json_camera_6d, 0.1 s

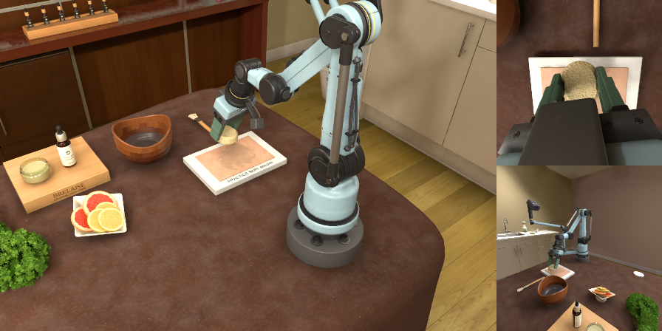R -62 -91 1117, -30 54 79, 70 -43 56, 50. Camera 702, 1 -79 -62
{"arm": {"position": [-0.062, -0.091, 1.117], "rotation": [-0.647, -0.720, 0.253, 0.703, -0.434, 0.563], "gripper": 0.050}}

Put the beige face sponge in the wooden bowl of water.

{"arm": {"position": [-0.075, -0.110, 1.103], "rotation": [-0.646, -0.721, 0.251, 0.703, -0.434, 0.564], "gripper": 0.049}}
